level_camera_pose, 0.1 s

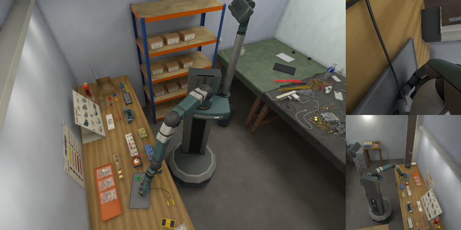R -235 1306 454, -61 79 2, -2 0 -100, 3, tips 17 33 106, 18 58 108, 6 44 74. Base. Camera 1311, 0 75 67, 100 0 0
R441826363439579502498500400003t500500500i500500500m500500500 B500500500

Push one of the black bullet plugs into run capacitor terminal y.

R441827364439579502498500400000t501502498i501497498m500500497
